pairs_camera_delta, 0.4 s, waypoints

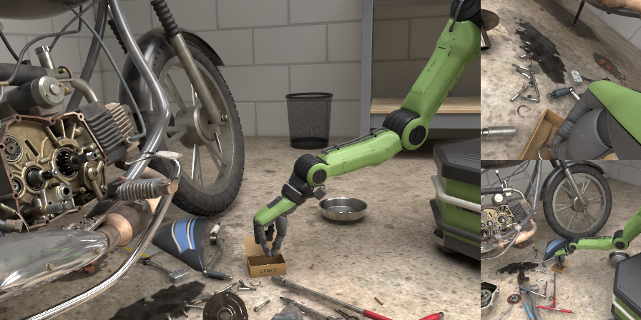R 74 224 1084, 2 98 18, -99 4 -13, 0, tips 14 42 124, 17 52 125, 6 44 69, -10 41 61. Camera 519, -4 -97 -23

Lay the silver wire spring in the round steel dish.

position x=-3 y=+4 z=+1 rotation rx=-2.0 ry=+3.8 rz=-0.6 thumb thumb_x=+1 thumb_y=-7 thumb_z=+0 index index_x=+0 index_y=+7 index_z=+1 middle middle_x=+0 middle_y=+0 middle_z=+3 ring ring_x=+0 ring_y=+0 ring_z=+3
